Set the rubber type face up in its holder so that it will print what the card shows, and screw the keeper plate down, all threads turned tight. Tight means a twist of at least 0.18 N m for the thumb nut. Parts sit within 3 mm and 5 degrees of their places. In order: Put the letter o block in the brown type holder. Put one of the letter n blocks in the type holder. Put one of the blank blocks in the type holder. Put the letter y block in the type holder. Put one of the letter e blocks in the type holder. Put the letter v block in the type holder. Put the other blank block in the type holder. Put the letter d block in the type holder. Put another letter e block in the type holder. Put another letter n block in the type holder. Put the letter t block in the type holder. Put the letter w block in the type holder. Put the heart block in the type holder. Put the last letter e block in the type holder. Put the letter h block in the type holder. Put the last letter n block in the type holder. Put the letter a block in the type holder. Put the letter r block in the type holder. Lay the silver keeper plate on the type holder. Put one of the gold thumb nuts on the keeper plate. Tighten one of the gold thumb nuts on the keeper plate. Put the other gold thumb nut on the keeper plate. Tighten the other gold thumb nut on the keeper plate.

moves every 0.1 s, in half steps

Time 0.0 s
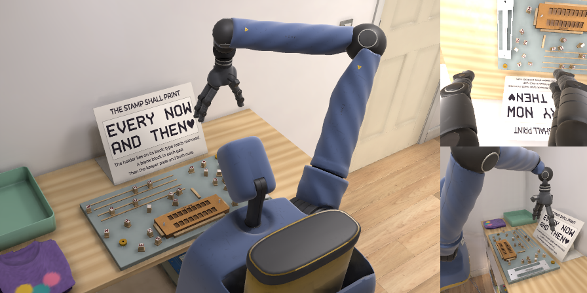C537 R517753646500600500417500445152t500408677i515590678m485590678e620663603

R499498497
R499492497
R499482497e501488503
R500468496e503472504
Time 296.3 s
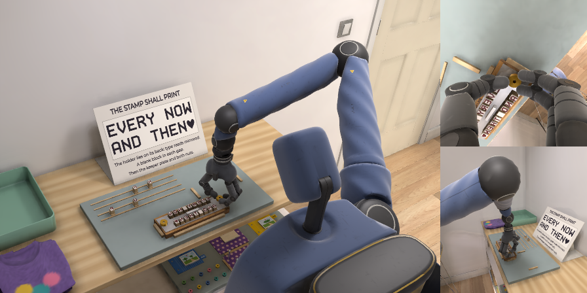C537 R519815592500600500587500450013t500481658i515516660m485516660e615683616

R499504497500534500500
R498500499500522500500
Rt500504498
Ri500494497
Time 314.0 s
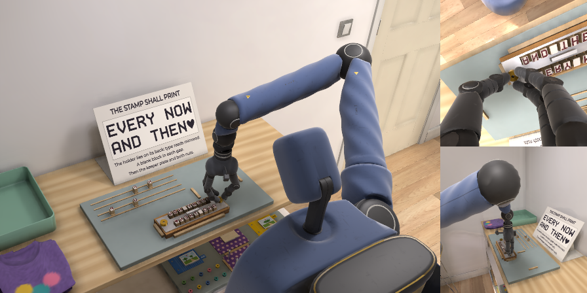C537 R519809592500600500400500497005t500482677i515510678m485509676e618685616

R501508498500602500500m500505503e504522509
R501508498498602499500m500504503e506522510
R501508498498600499500e504524509
R502508496498580499500t500501499m500503503e503522506
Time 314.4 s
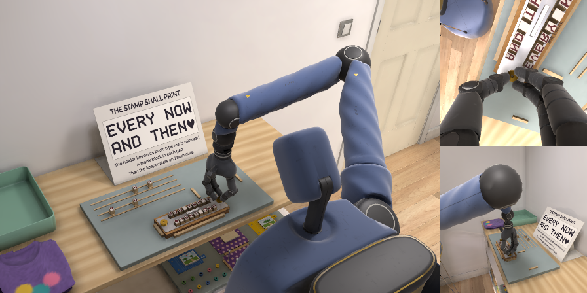C537 R519809592500600500422500563005t500482677i515510678m485508675e618688618

R503508495500540500500m500503503e506516506
R503508495500512500500t500502499
Rt500501500
Rt500500501
Rt500499501
R502502496
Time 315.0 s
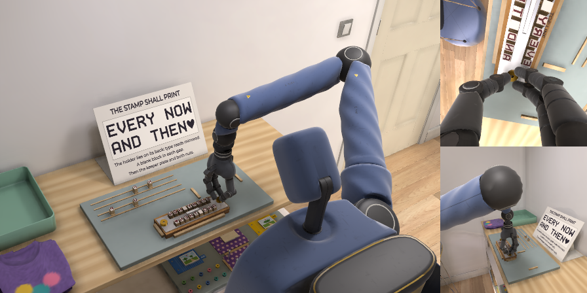C537 R519809592499600500429499570003t500483676i515510678m485508676e619688618

R502492496t500498501
R500488496498480499500m500504503
R500490496498442499500t500499500m500505503e502492496
R500494496500412500500m500501500e498488495
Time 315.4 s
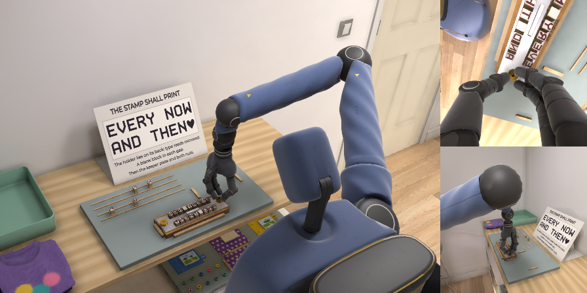C537 R519808592500600499417500555007t500481677i515510678m485512679e619687617

R499496497500402500500t500501499m500499499
R499498497500400500500e499492497
R499498497500400500500
R499498497500400500500e500488496
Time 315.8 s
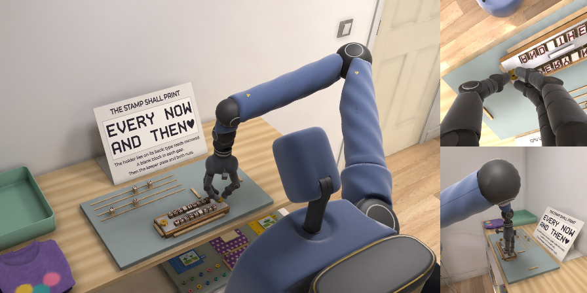C537 R519808592500600500401500486006t500482676i515510678m485511678e618684616

R499498497500402500500
R499498497500402500500e500490496
R500498496500400500500
R500498496500400500500e502488496
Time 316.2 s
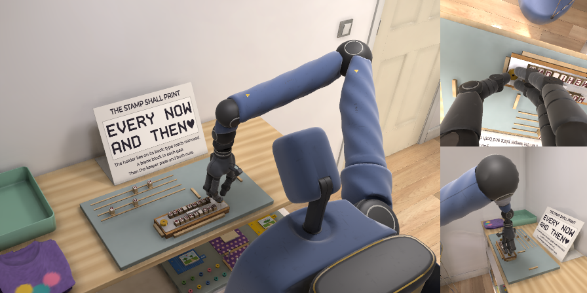C537 R519808592500600500436500423006t500482676i515510678m485511678e617682615

R501498498500402500500
R499496497499402502500e501488494
R499498497499400502500
R501498498500400500500e498488495
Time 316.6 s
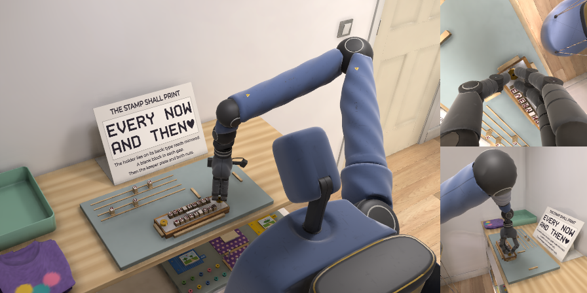C537 R520808592500600499504499400006t500482676i515510678m485511678e617678613

R499498497500402500500
R499496497500402500500e498488495
R501498498500400500500
R501496498500400500500e499486493
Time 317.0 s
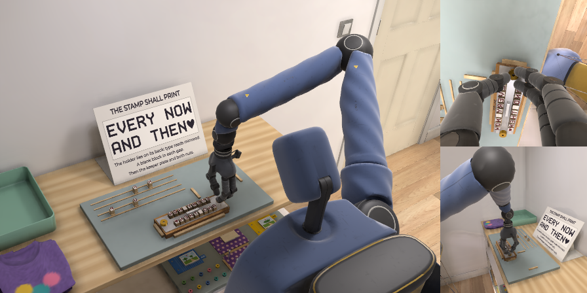C537 R520808592500600500563499422006t500482676i515510678m485511678e616675612

R499498497499402502500
R499498497499402502500e499486493
R498498499502400501500
R496496498502400501500
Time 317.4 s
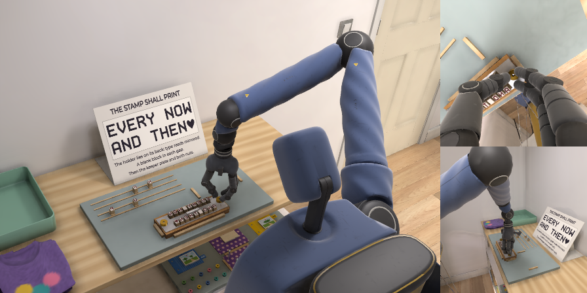C537 R520808592500600500600500494006t500482676i515510678m485511678e615672610

R499498497500400500500e498490495
R501498498500402500500
R499496497499402502500e496488491
R499496497499402502500
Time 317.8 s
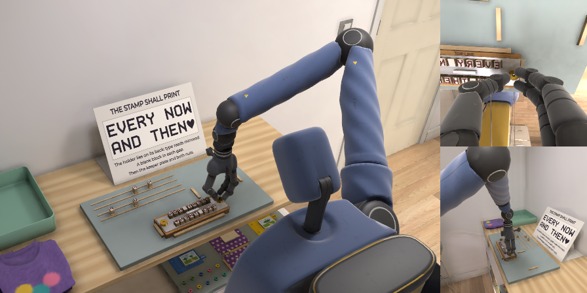C537 R520808592500600500578500562006t500482676i515510678m485511678e614668608

R499496497500400500500e496486491
R499498497500400500500
R498498499500402500500e493486492
R499498497500402500500
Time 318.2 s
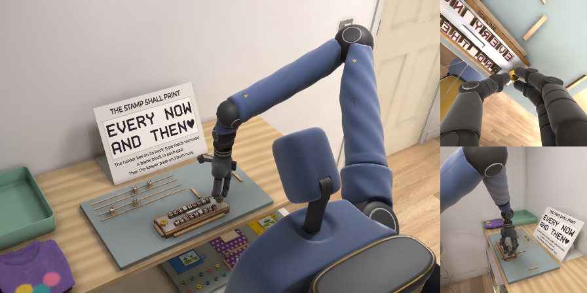C537 R520808592500600500517500599006t500482676i515510678m485511678e612665606

R499500497500416500500
R499512497500454500500
R501516498500500500500e509542525
R500512496500548500500e517552532
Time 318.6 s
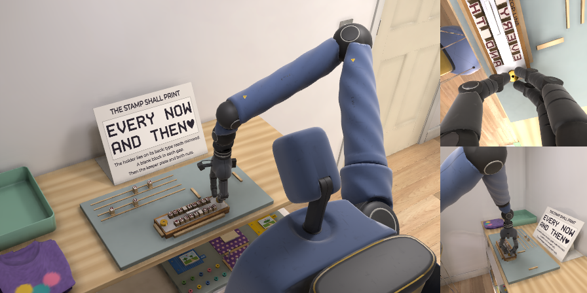C537 R519809592500600500479500598005t500482676i515510678m485510677e612666607

R502512496500582500500e515544527
R500510496500598500500m500501502e508532518
R499508493498602499500m500500502e509530516
R499508493499602502500m500499502e510528515
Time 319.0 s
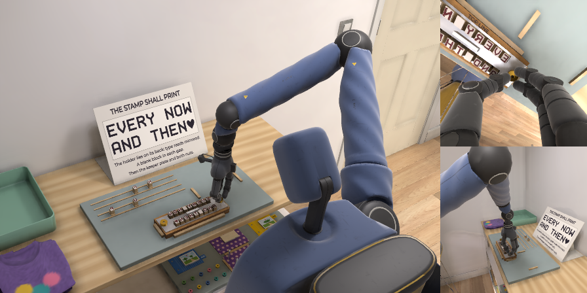C537 R520809592500600501536499593005t500482676i515510678m485509676e614671610

R498510495499602502500e512528516
R498510495499602502500m500497501e509530516
R498510495500602500500e509530516
R497510496502600501500m500499502e508528514
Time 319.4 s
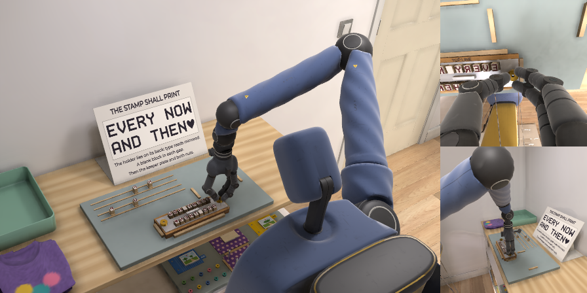C537 R520809592501600500593499537004t500482676i515510678m485507676e615675612

R497510496502602501500m500502502e508528514
R496508498502602501500m500505503e508526514
R496508498502602501500m500509504e508526514
R499508497502602501500m500511505e508524511
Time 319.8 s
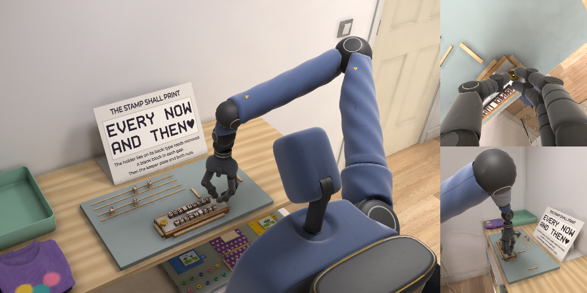C537 R520809592500600500594500465004t500482676i515511678m485507676e616679614

R499510497500602500500i500499500m500513505e508524511
R499510497500602500500m500514505e506522510
R499510497503600499500m500514505
R500510496503600499500i500498500
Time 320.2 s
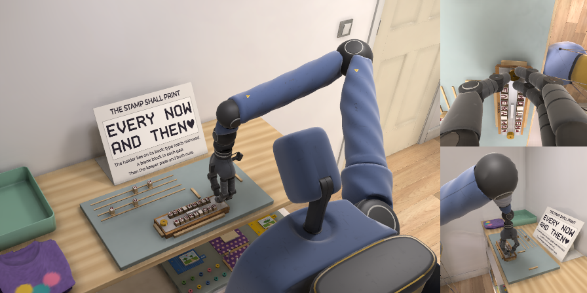C537 R520809592500600499546500411005t500482676i515511678m485509676e617681615

R498510495501602498500i500497499m500512504e500526512
R498510495500602500500e500524509
R497508496501600498500e501514507
R497508496501596498500i500501500m500500502e496504503
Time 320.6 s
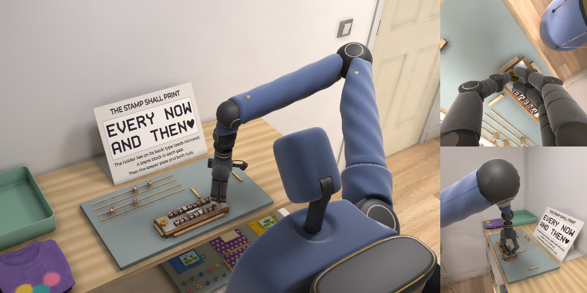C537 R520810592500600500476499403005t500482676i515510678m485509675e618684616

R497508496501596498500m500497501e498504504
R497508496501598498500i500502501m500495501e499514506
R500506500500600500500i500501500m500496501e505522507
R502506501500602500500t500500501m500498502
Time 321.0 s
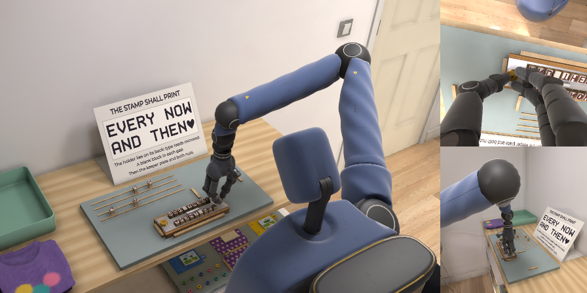C537 R519810591500600500419500442003t500482676i515511678m485504675e618685616

R503506499501602498500i500499500m500503503e504522509
R502508496501602498500
R502508496501602498500e502520508
R502508496500602500500e505520507
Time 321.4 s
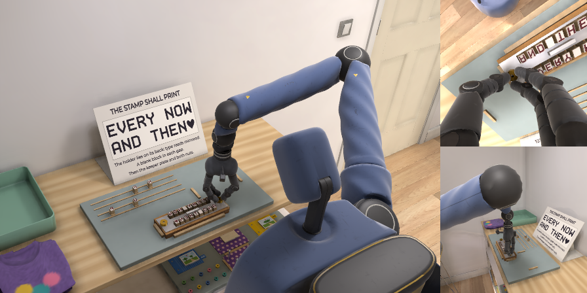C537 R519810592500600500401500512003t500482677i515511678m485504675e618688618

R502508496498602499500e504522509
R503508495498598499500m500507503e504524509
R501508494500568500500t500500499m500513505e503520506
R501508494500530500500m500515506
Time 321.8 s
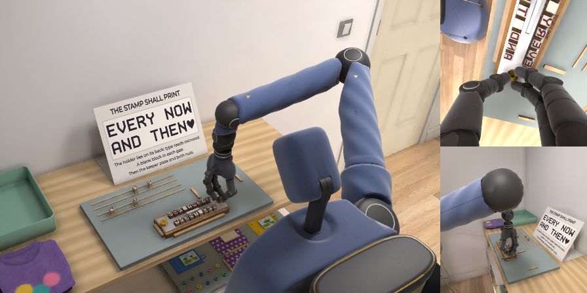C537 R519810592500600500425500566003t500482677i515510678m485505675e619690618

Rt500499499
Rm500515506
Rm500515505
R499500497t500500501
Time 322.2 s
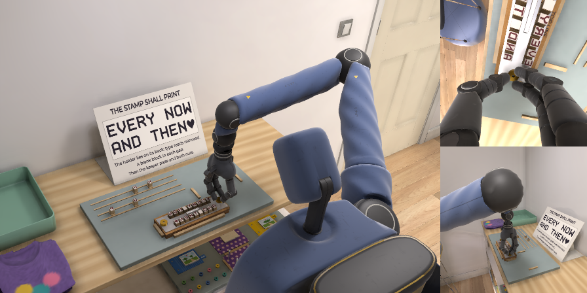C537 R520810592500600500429500571004t500482676i515511678m485507675e619690618

R499490497498498499500
R499488497500468500500i500500499
R498492495499430502500m500500501e506490497
R500496496499408502500m500493499e503488495
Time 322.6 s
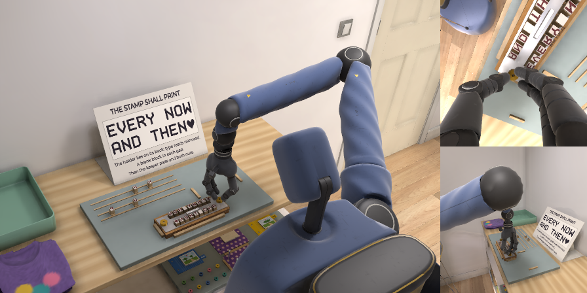C537 R519808592500600500410500543010t500482677i515510678m485519680e619689618

R499496497500402500500m500491498
R499496497500400500500i500500501
R499498497500400500500e497492496
R499498497500402500500
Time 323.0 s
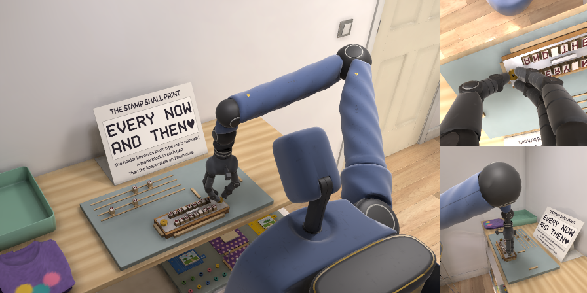C537 R520808592500600500404500471007t500482677i515511678m485512679e619686617

R500498496500402500500e498488495
R499498497500400500500
R499496497500400500500e500488496
R499496497500402500500
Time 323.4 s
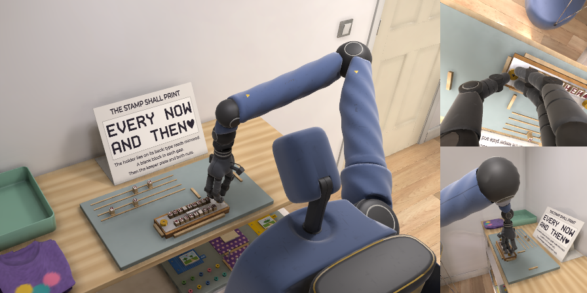C537 R520808592500600500448500415007t500482677i515511678m485511678e618683616

R499498497500402500500e502488496
R501500498500400500500
R501498498500400500500e503488495
R499496497499402502500
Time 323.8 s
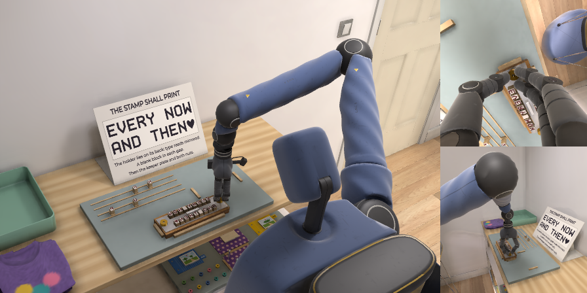C537 R520808592500600500519500402007t500482677i515511678m485511678e617680614

R499496497499402502500e501488494
R501498498500400500500
R499498497500400500500
R499498497500402500500e498488495
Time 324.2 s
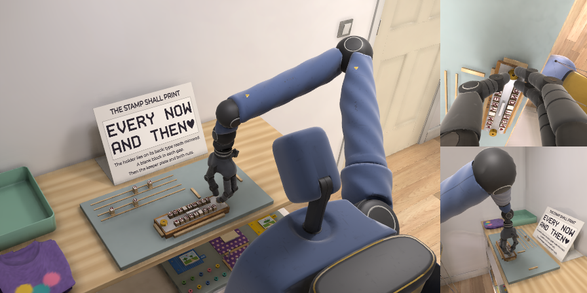C537 R520808592500600499574499433007t500482677i515511678m485511678e617678613

R499498497500402500500
R499496497500400500500e501484494
R499498497499400502500
R501498498499402502500e501488494
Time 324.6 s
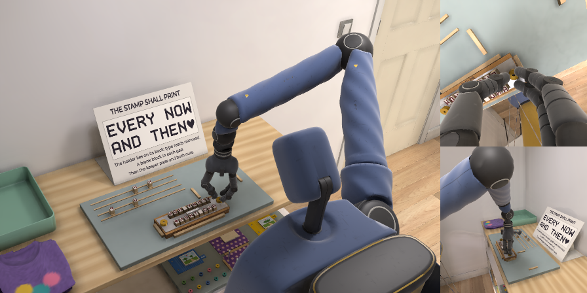C537 R520808592500600499600500508007t500482677i515511678m485511678e615674611

R501498498500402500500
R496496498502400501500
R497498496500400500500e497488494
R499498497500402500500
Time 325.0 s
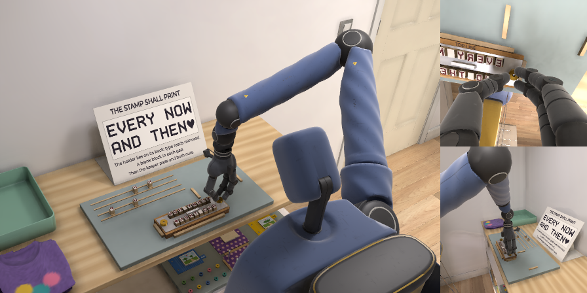C537 R520809592501600500568500573007t500482677i515511678m485511678e614671609

R498496499499402502500e500486491
R500496500499402502500
R501496498500402500500
R499498497500400500500e493486492
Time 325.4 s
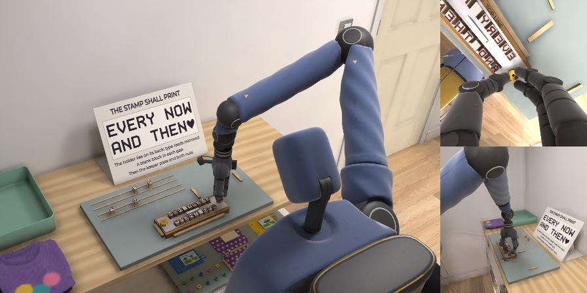C537 R520808592500600500502500600007t500482677i515511678m485511678e613667607

R497504496500426500500
R499514497500466500500e499522513
R499516497500516500500e512552532
R501508498500560500500m500498499
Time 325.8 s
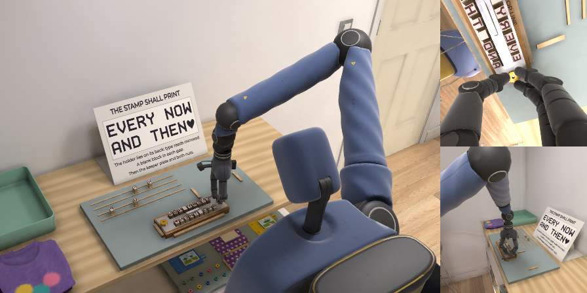C537 R519810592500600500490500599007t500481677i515510678m485511678e613670609

R501504498500586500500i500500499m500498499
R500504496500596500500t500502499m500497499
R500502496501598498500i500501499e505522512
R499502497501600498500t500503499
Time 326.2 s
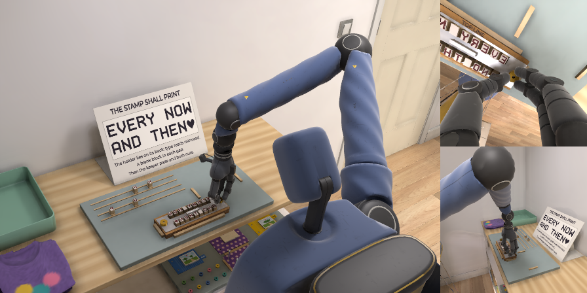C537 R520810592500600499555500583007t500482676i515511677m485511678e615675612

R499502497501602498500m500496500e504520509
R500502496502602501500t500503500i500499501m500495500
R500502496502602501500e504522509
R499504497500602500500
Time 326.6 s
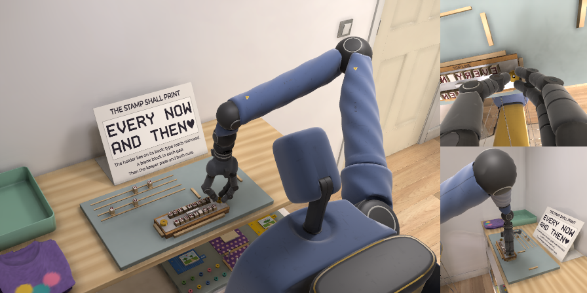C537 R520810592500600500597500525006t500483677i515511678m485511679e616678613

R499504497501602498500e503520511
R500504496501602498500
R500504496501600498500t500499500m500500498e504520509
R499504497500600500500i500498499m500501498
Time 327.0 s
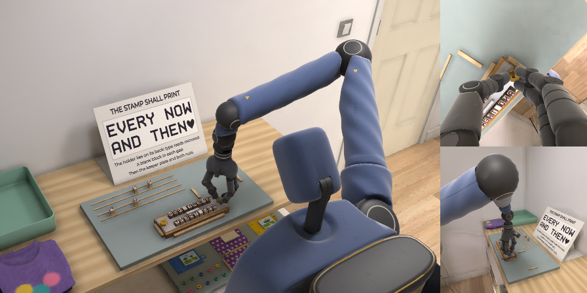C537 R520810592500600500589500454007t500482677i515511678m485511678e617682615

R499504497500602500500t500498499m500502498e504520509
R500504496500602500500m500499498
R498502495501602498500t500499500i500498499m500497499e502518508
R497502496501600498500t500501500m500495500
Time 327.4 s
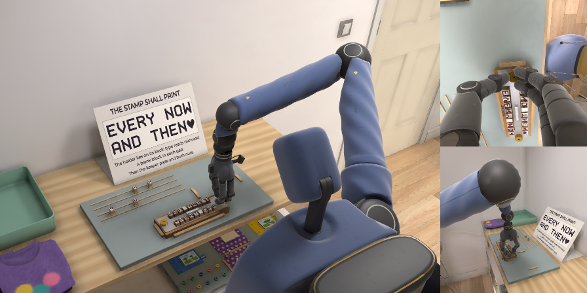C537 R520811592500600500534500406008t500480676i515510677m485512677e618685616

R497502496500596500500e500502500
R497502496500594500500
R499502497500598500500t500503501i500501501m500499501e503508504
R498502499500600500500t500505501i500502502
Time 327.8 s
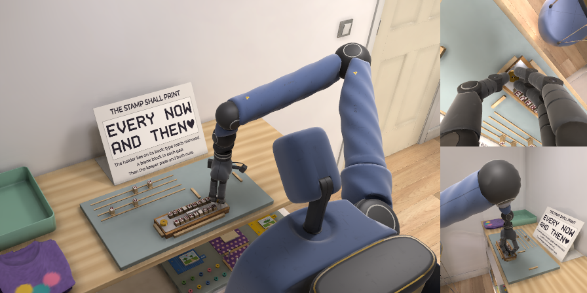C537 R520811592500600500466500406007t500481677i515510678m485511678e617685616

R498502499500602500500t500507501i500503503m500500502e505518507
R499504497500602500500t500507500m500499501
R497504496500600500500t500506498m500497499e503520506
R497506496500600500500t500505496i500501500m500496497
